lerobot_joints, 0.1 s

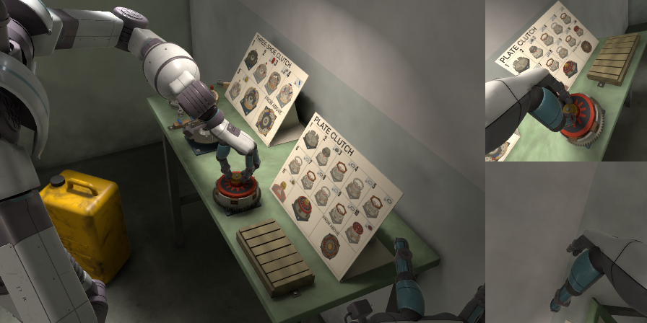R joints 22 34 32 95 79 -52 62, 700 -598 1232, 66 74 11, 74 -62 -24, 119, tips 21 -14 152, 30 130 154, 6 130 155. L joints 69 50 -86 125 33 -64 58, 545 70 939, 1 1 -100, -90 43 0, 21, tips 27 -34 153, 34 -76 155, 8 -74 154. Torso joints 560. Camera 264 -1004 1827, 21 77 -61, 96 -26 0
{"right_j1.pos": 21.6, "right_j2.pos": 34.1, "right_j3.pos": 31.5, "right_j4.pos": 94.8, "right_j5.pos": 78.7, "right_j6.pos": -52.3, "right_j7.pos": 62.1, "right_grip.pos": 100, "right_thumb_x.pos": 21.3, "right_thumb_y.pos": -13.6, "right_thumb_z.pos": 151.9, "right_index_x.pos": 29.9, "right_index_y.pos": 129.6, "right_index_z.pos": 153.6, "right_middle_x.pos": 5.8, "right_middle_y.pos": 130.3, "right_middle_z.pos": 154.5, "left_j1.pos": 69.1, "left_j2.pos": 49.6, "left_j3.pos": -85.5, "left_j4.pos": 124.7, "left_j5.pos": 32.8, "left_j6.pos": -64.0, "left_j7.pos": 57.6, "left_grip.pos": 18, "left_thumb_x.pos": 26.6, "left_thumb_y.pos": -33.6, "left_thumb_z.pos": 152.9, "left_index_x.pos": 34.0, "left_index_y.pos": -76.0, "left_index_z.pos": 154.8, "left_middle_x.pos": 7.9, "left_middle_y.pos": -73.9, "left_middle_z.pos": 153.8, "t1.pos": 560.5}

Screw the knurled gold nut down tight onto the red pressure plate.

{"right_j1.pos": 21.7, "right_j2.pos": 34.2, "right_j3.pos": 31.7, "right_j4.pos": 94.8, "right_j5.pos": 78.8, "right_j6.pos": -52.4, "right_j7.pos": 62.1, "right_grip.pos": 100, "right_thumb_x.pos": 21.2, "right_thumb_y.pos": -13.5, "right_thumb_z.pos": 151.9, "right_index_x.pos": 30.0, "right_index_y.pos": 129.5, "right_index_z.pos": 153.6, "right_middle_x.pos": 5.7, "right_middle_y.pos": 130.2, "right_middle_z.pos": 154.5, "left_j1.pos": 72.6, "left_j2.pos": 51.3, "left_j3.pos": -88.5, "left_j4.pos": 122.3, "left_j5.pos": 43.0, "left_j6.pos": -52.3, "left_j7.pos": 40.3, "left_grip.pos": 5, "left_thumb_x.pos": 22.4, "left_thumb_y.pos": -67.5, "left_thumb_z.pos": 140.9, "left_index_x.pos": 30.5, "left_index_y.pos": -56.9, "left_index_z.pos": 147.9, "left_middle_x.pos": 8.3, "left_middle_y.pos": -61.8, "left_middle_z.pos": 147.8, "t1.pos": 559.7}
